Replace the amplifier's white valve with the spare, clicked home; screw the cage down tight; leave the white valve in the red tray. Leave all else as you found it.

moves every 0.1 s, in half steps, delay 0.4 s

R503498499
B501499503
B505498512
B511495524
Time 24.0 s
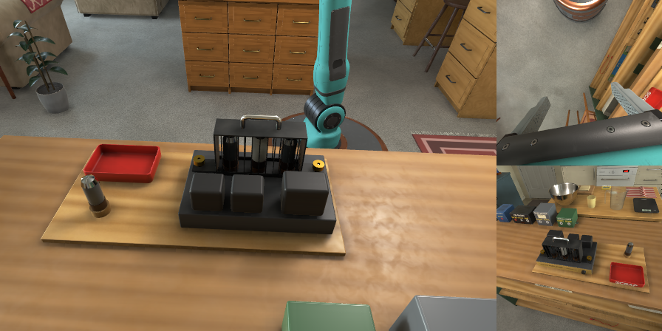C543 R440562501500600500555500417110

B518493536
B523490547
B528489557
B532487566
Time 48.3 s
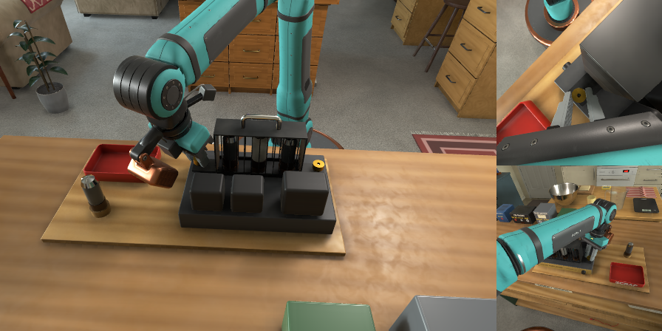C543 R474615384521592533583501444024

R503496503498618501500
R503494503497638500500
R503496502498648499500
R502496501498652499500
R500496500500654500500
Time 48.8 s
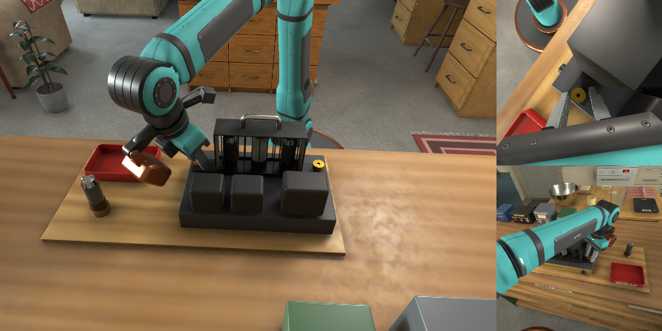C543 R474616383528592527568501427035

R502496500500652500500
R500498500500646500500
R502498499498628501500
R501498502498600501500
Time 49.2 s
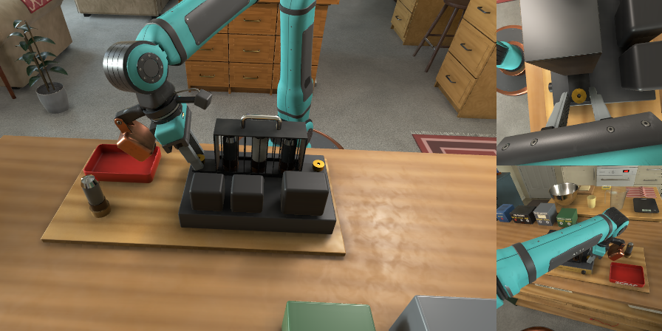C543 R474616383538592499497500400035

R501496501499540501500
R502496501500480500465
R500498500500420500500
R502500501500382500500
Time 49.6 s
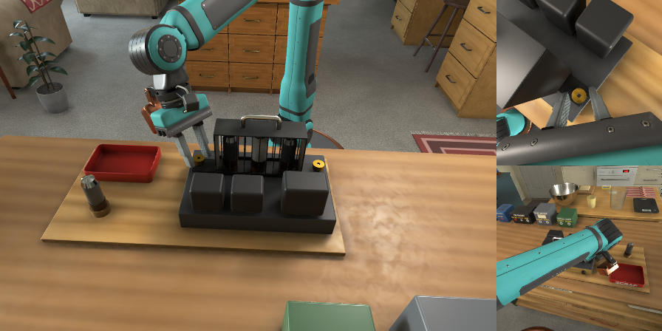C543 R474616383526592472426500433035

R503500502500358500500
R503500503500346500500
R502500503500342500500
R501500502499340498500
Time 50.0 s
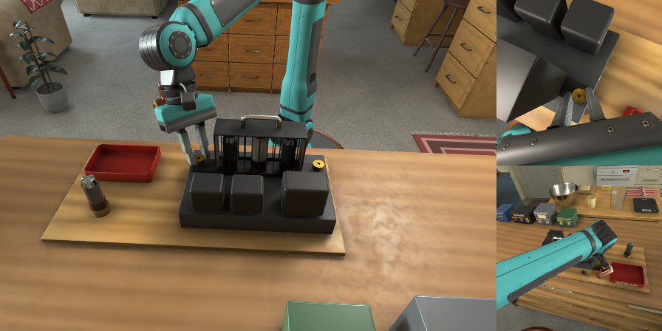C543 R474615383524592470422500438023

R502500502500344498500
R502500502500350498500
R502500501501368498500
R502500501501398498500
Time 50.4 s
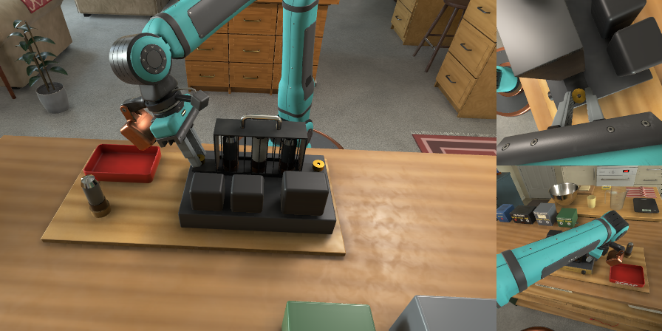C543 R474615383538592497490500400022

R503500500501456499500
R503500500499518498513
R503500500499578498500
R501500502500618500500
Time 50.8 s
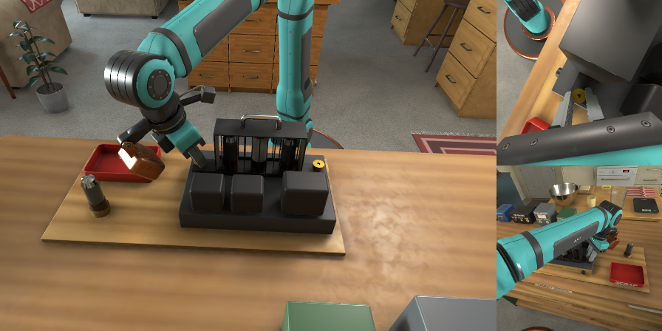C543 R474615384528592526567501426022

R501496501500642500500
R502494501500652500500
R502496501498656499500
R502496500498658500500
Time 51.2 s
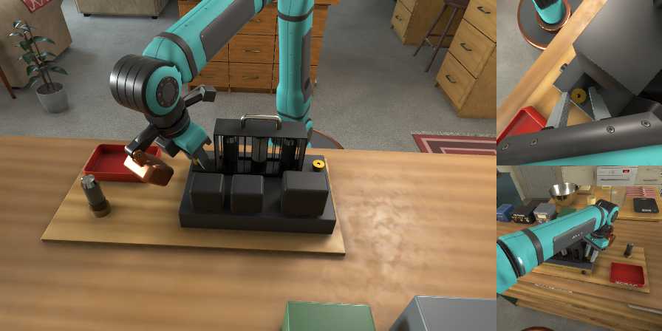C543 R474616383527592528572500431035

R502496500500656500500
R502496500500650500500
R502496499500632500500
R501498502498604501500
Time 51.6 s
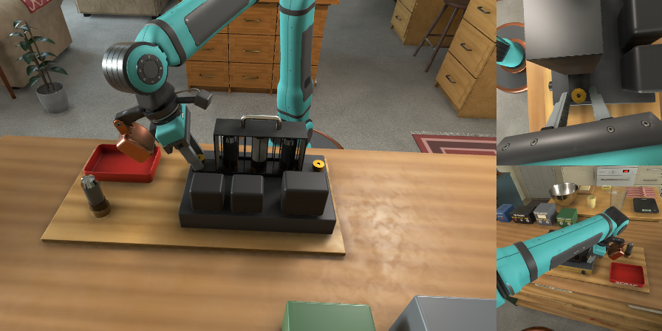C543 R474616383538592500500500400035

R501498501499544501500
R502498501499482502465
R500498500500422500500
R499498502500386500500
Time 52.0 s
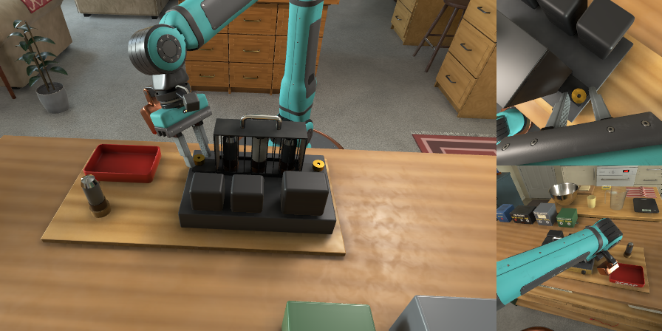C543 R474615383529592474433500426035

R503498502501362498500
R503498503500352500500
R502498503500346500500
R503498501499344498500
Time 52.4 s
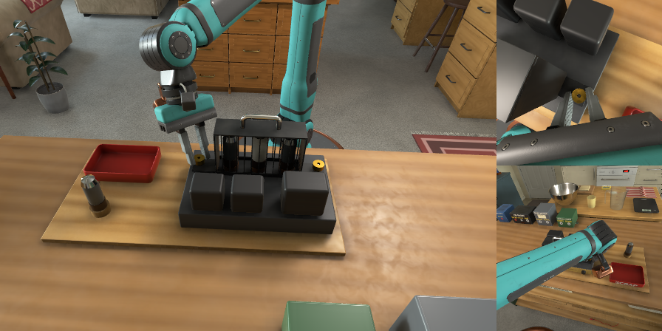C543 R474615383523592470421500438024

R502498502500348498500
R502498502498354498500
R502498501499372497500
R502498501499394497500
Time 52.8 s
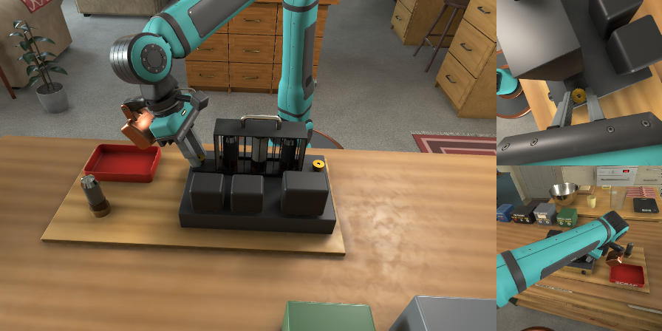C543 R474615383538593496487501401024

R502498501500432497500
R503498500500464497500
hold
hold
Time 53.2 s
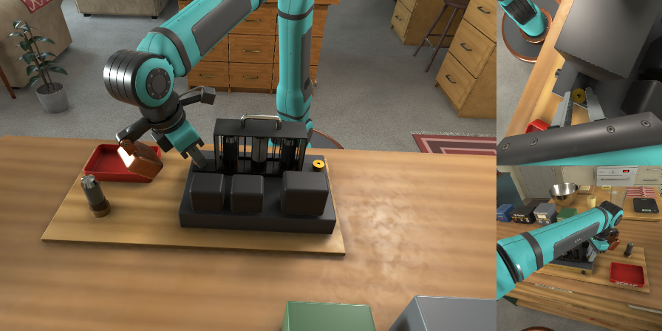C543 R474615384529592525563501422024

hold
hold
R503498501499526498511
R503498501497554499500
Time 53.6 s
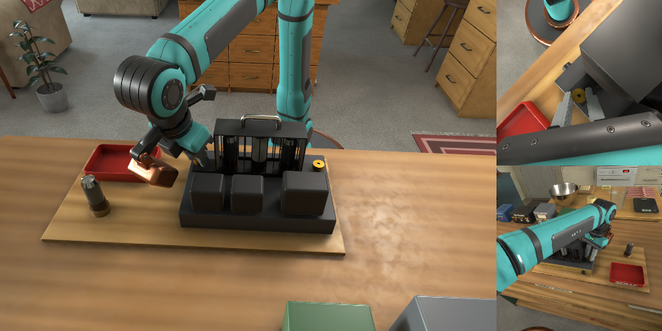C543 R474615384521592533583501444024

R501498502498592501500
R503496503498618501500
R501496501500638500500
R502496501498648499500
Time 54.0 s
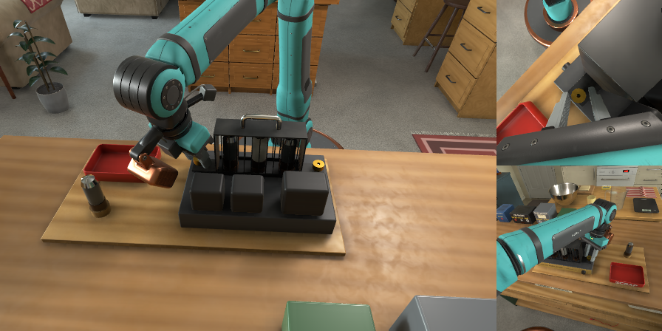C543 R474615383523592532580501440035

R502498501498652499500
R502496500498654500500
R502496500500652500500
R500496500500646500500
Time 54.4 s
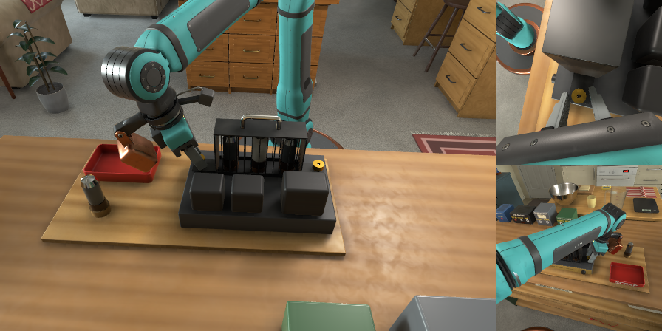C543 R474615384537592511528500404035

R500498500500628500500
R501498502498600501500
R501498501499540501500
R502496501500480500465
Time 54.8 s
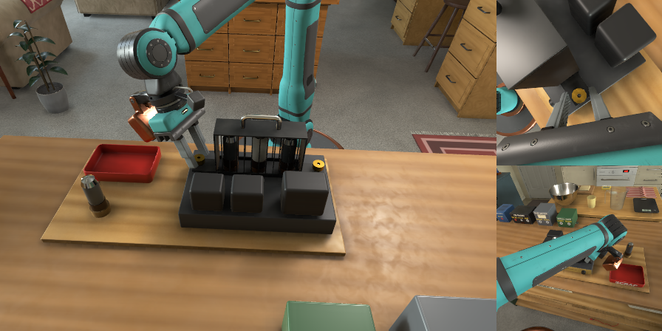C543 R474615383533592480447500415035

R502498501500420500500
R502500501500382500500
R503500502500358500500
R503500503500346500500
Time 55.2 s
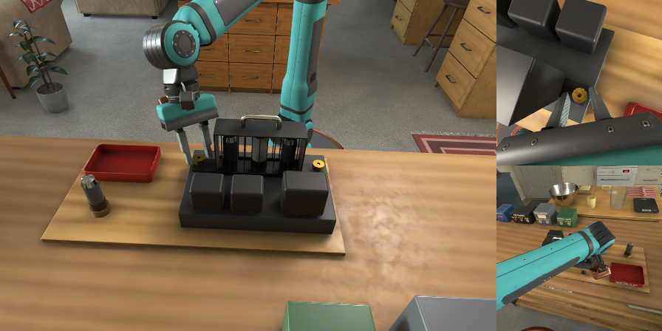C543 R474615383519592466414500450035

R502500503500342500500
R503500503499340498500
R502500502498344498500
R502500502498350498500
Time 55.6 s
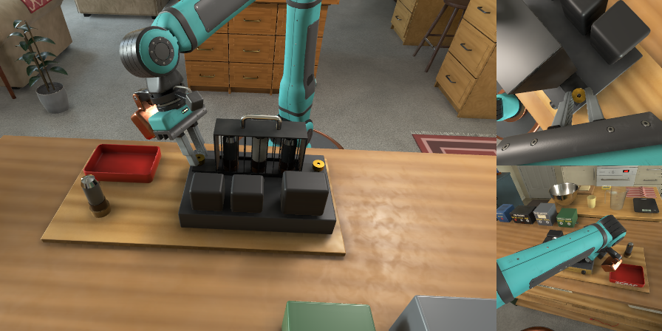C543 R474615383535592485459501409022

R501500503499368497500
R503500502499396497500
R503500503500456497500
R504500502499518498513
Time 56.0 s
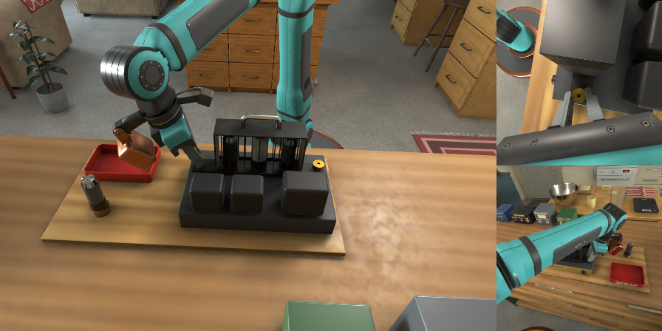C543 R474615384534592517543501410022

R504500502499578498500
R501500502499618498500
R501500501499642499500
R502500501500652500500
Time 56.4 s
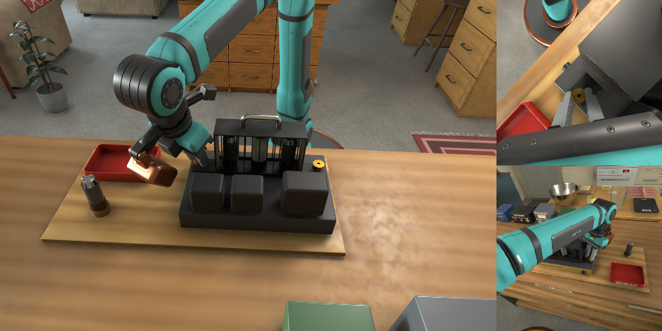C543 R474615384522592532581501441022

R502496501500658500500
R502494500500658500500
R502496500498656500500
R500496500498650500500
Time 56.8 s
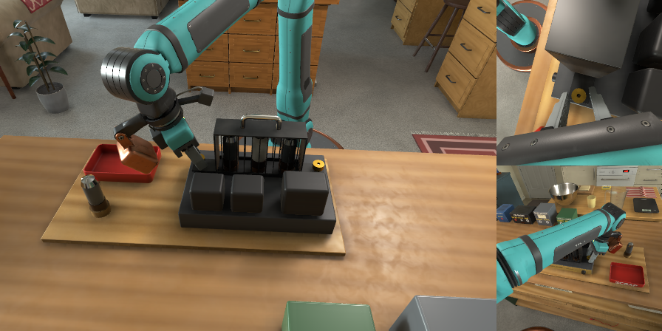C543 R474616384536592512532500405035

R503496501498632501500
R501496502500602500500
R501498501500544500500
R500498500500482500465
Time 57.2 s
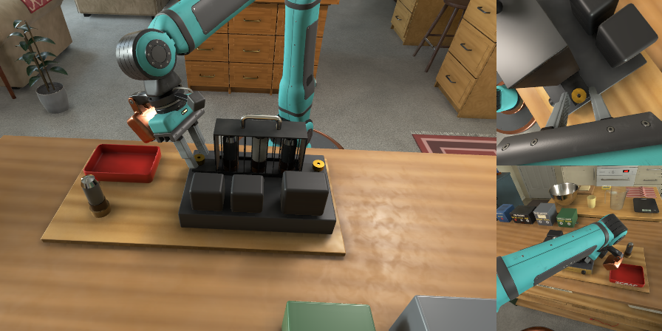C543 R474615383533592480449500414035

R500500500500424500500
R502498501500386500500
R503498502500362500500
R503498503499350499500
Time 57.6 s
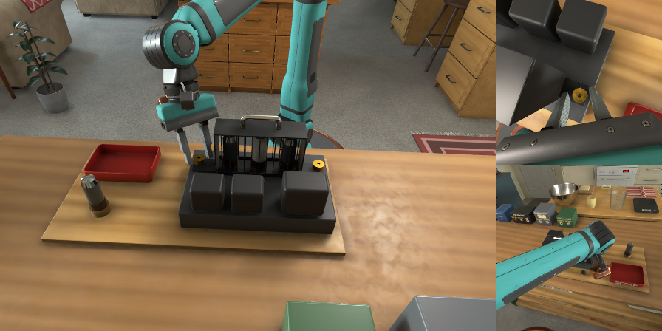C543 R474615383519592467414500450035

R502498503499346498500
R501498504497344499500
R502496504498348498500
R502494502498354498500
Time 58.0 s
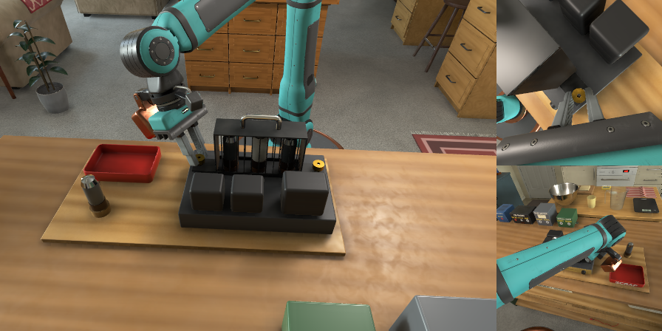C543 R474615383535592484457501410022

R501492503499372497500
R502492501501394498500
R502492501501432498500
R501494501500464500500
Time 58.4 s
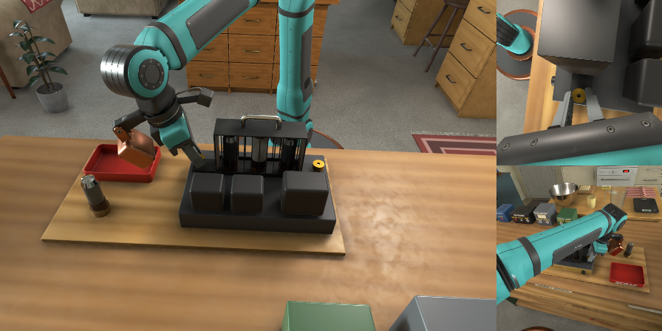C543 R474615384536592512529501404022

hold
hold
hold
hold
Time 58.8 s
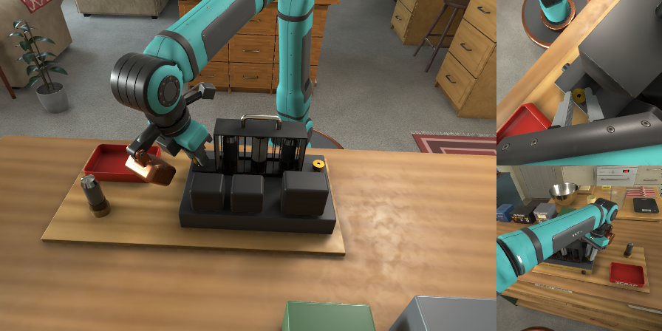C543 R474614384523592531580500440022

hold
hold
R504494502
hold
hold
R504496502
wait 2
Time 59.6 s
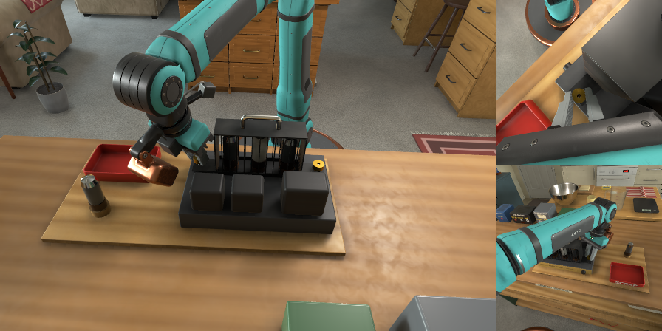C543 R474614384521592532583500445022

R504494502
R504488502
R502474503
R500460500
R484446494
R467442486
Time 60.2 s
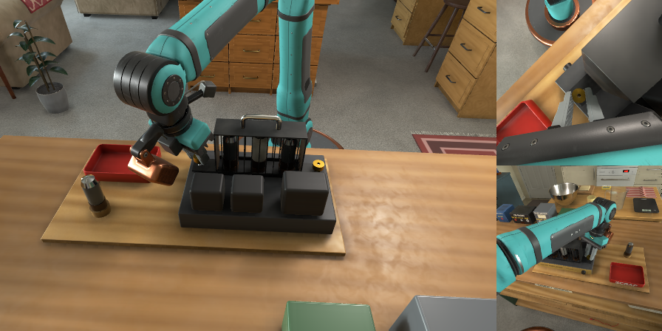C543 R474614384521592532583500445022

R443456475
R429482468
R428526468
R437566474
